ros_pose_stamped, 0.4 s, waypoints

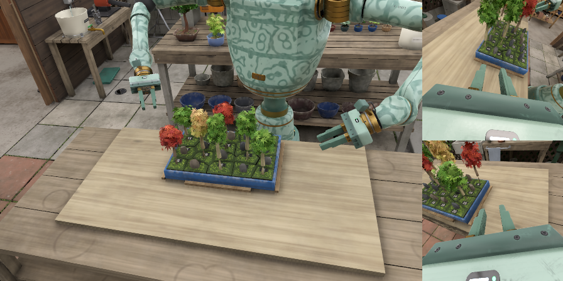R 507 -252 157, 60 64 -48, 75 -65 7, 30. L 407 359 157, 46 -75 -47, -85 -53 1, 30. Base. Camera 1193 585 794, -61 -50 -62, -58 81 -9
right_pose: {position: {x: 0.5067, y: -0.2525, z: 0.1569}, orientation: {x: -0.774, y: -0.373, z: -0.477, w: 0.186}}
right_gripper: {position: 0.0296}
left_pose: {position: {x: 0.4072, y: 0.3595, z: 0.1567}, orientation: {x: 0.751, y: -0.415, z: 0.448, w: 0.251}}
left_gripper: {position: 0.0296}
base: {forward: 0.0000, left: 0.0000, turn_left: 0.000}

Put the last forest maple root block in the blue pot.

finished: true
